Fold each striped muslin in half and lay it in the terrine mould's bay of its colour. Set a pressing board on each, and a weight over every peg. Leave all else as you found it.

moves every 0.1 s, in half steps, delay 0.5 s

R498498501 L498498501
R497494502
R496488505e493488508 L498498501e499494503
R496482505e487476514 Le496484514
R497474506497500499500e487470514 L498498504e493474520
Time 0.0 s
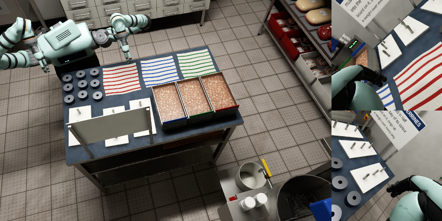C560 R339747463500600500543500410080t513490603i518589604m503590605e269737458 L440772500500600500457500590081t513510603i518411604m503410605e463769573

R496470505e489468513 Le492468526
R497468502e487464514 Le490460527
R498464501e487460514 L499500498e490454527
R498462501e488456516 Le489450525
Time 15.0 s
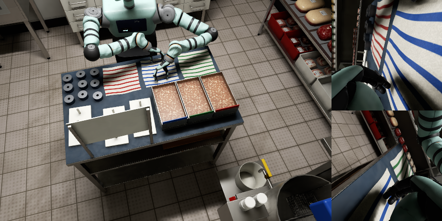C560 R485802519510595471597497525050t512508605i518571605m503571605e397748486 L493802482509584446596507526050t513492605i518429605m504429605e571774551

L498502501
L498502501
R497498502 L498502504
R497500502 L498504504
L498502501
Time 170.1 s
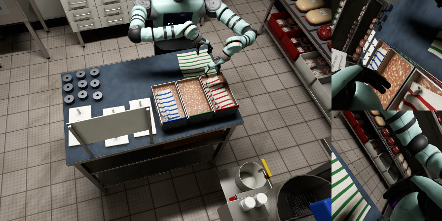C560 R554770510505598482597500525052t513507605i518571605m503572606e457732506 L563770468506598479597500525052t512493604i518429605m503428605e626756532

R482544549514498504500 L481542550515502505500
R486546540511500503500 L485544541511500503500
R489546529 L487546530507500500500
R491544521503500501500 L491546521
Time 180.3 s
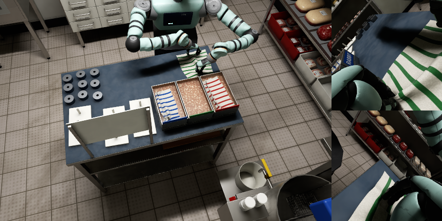C560 R544802533500600500597500526046t513510604i518568605m503568605e453749504 L553799495500600500597500525000t513464603i516454605m504458604e633770542

hold
R499500503
hold
R497500502
hold
R499500503
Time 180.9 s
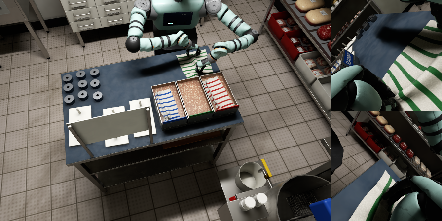C560 R544802533500600500597500526046t513510604i518568605m503568605e453750504 L553799495500600500597500525000t513464603i516454605m504458604e633770542

hold
hold
R498500501
hold
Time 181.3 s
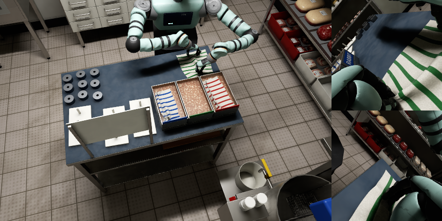C560 R544803533500600500597500526046t513510604i518568605m503568605e452750504 L553799495500600500597500525000t513464603i516454605m504458604e633770542

hold
Rt500502500i500499500
R497502502t500506500i500495500m500496500
hold
Ri500495500
R499500503i500495500m500496500
Rt501500500m500496500
Ri500495500m500496500
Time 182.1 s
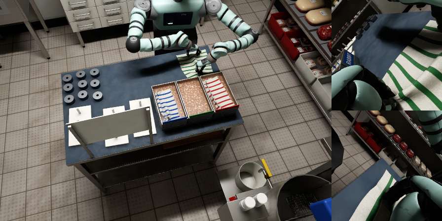C560 R544803533500600500597500526045t513510604i518568605m503568605e453751504 L553799495500600500597500525000t513464603i516454605m504458604e633770542

R499502503i500495500m500496500
Ri500495500m500496500
Rt500501500i500494500m500496500
Rm500496500
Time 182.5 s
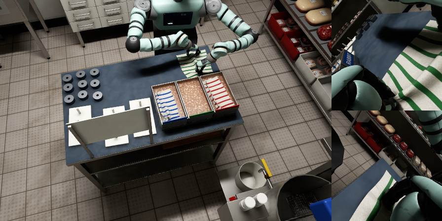C560 R544803533500600500597500526040t512511604i518564605m503565605e453751504 L553799495500600500597500525000t513464603i516454605m504458604e633770541

Ri500499499m500496500
Rm500496500
R496502500m500496500
Ri500501500m500496500
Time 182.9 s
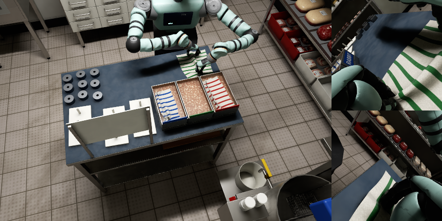C560 R544803533500600500597500526037t513510604i518562606m503559605e453751504 L553799495500600500597501525000t513464603i516454605m504458604e633770542

Rm500496500
Rm500495500
Rt500504500i500499500m500499500
R497504502t501512499i500494499m500498499
